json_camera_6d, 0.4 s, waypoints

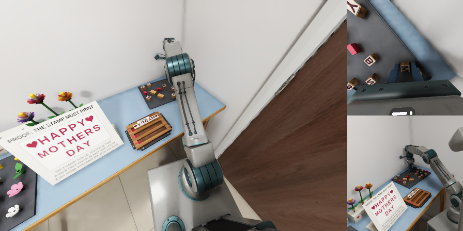R -25 -275 852, -1 62 79, 13 -78 61, 32. Camera 530, 0 -62 -79
{"arm": {"position": [-0.025, -0.275, 0.852], "rotation": [-0.992, -0.103, 0.073, 0.126, -0.779, 0.614], "gripper": 0.032}}

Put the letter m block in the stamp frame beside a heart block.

{"arm": {"position": [-0.025, -0.275, 0.853], "rotation": [-0.992, -0.103, 0.073, 0.126, -0.780, 0.613], "gripper": 0.000}}
